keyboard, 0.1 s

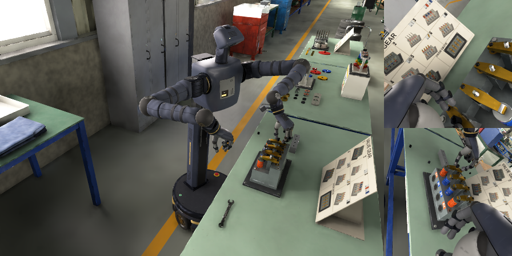R 152 735 1015, 0 100 0, 91 0 43, 24, tips 15 27 124, 23 66 126, 7 66 126, -10 40 66, -21 39 59. L 491 794 1198, 0 100 0, -62 0 79, 29, tips 18 -22 125, 24 -66 125, 7 -67 125, -10 -40 66, -21 -39 60. Base. Camera 1823, 1 53 85, 100 -3 0

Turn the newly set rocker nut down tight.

R> x1 L> d3 s2 x14 thumb -2 -1 0
